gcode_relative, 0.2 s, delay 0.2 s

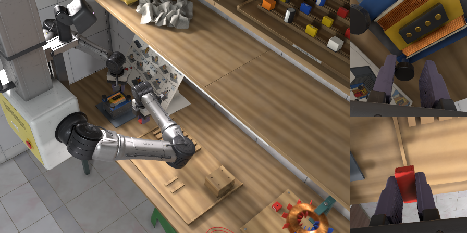R 420 -81 154, 1 0 -100, -6 -100 0, 20. L 482 189 111, 2 0 -100, -67 74 -1, 33. Base. Camera -344 -1048 1544, 47 47 -74, 73 -68 3

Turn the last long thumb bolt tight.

T1 G91 G1 X0.0 Y0.0 Z0.0 A0.0 B0.0 C0.0 S1.1
T2 G91 G1 X23.1 Y19.6 Z0.6 A0.0 B0.0 C0.0 S32.0
M100 (base) -0.4 0.0 0.0
